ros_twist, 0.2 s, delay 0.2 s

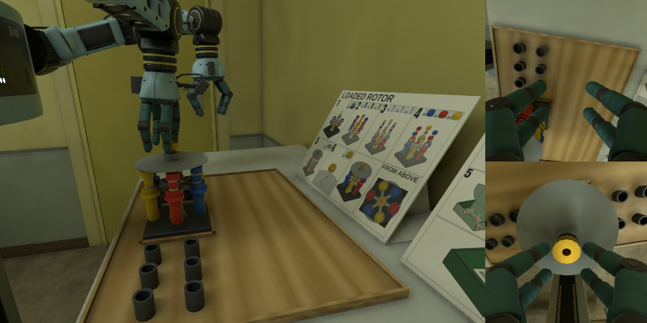R 398 -81 190, -10 3 -100, -17 -98 -1, 37, tips 19 -26 131, 19 27 131, -19 26 131, -19 -26 131. L 517 128 228, 0 0 -100, 99 14 0, 44, tips 18 30 131, 19 -30 131, -19 -30 131, -19 30 131. Base. Camera 449 -638 301, 19 94 -28, 98 -21 -3

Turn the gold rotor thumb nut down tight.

right_twist: {linear: {x: 0.023, y: -0.031, z: 0.001}, angular: {x: 0.05, y: -0.05, z: 2.08}}
right_gripper: {position: 0.037}
right_thumb: {thumb_x: 0.000, thumb_y: 0.000, thumb_z: 0.000}
right_index: {index_x: 0.000, index_y: 0.000, index_z: 0.000}
right_middle: {middle_x: 0.000, middle_y: 0.000, middle_z: 0.000}
right_ring: {ring_x: 0.000, ring_y: 0.000, ring_z: 0.000}
left_twist: {linear: {x: 0.000, y: 0.000, z: 0.000}, angular: {x: 0.00, y: 0.00, z: 0.00}}
left_gripper: {position: 0.044}
left_thumb: {thumb_x: 0.000, thumb_y: 0.000, thumb_z: 0.000}
left_index: {index_x: 0.000, index_y: 0.000, index_z: 0.000}
left_middle: {middle_x: 0.000, middle_y: 0.000, middle_z: 0.000}
left_ring: {ring_x: 0.000, ring_y: 0.000, ring_z: 0.000}
cmd_vel: {linear: {x: 0.000, y: 0.000}, angular: {z: 0.00}}
